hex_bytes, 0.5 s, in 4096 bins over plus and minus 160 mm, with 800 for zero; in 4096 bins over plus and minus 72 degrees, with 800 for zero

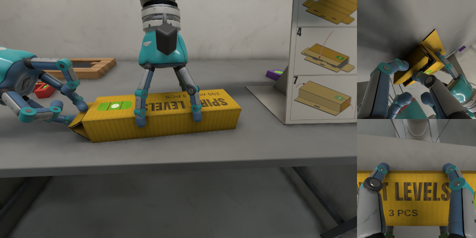R -22 145 231, 4 97 -25, -80 17 57, 121, tips 0 -66 125, 64 0 125, 0 69 124, -68 0 125. L -172 129 211, 78 62 10, -14 1 99, 5, tips 0 -1 122, 27 0 123, 0 -20 91, -19 0 91. Base. Head -21 36. Camera 180, 0 59 80, 100 0 0

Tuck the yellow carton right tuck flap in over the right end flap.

8008008008008008002858008008008008008008008008008008008007CF80081F802711802F32800800800800800800800800800800800800800800800800800
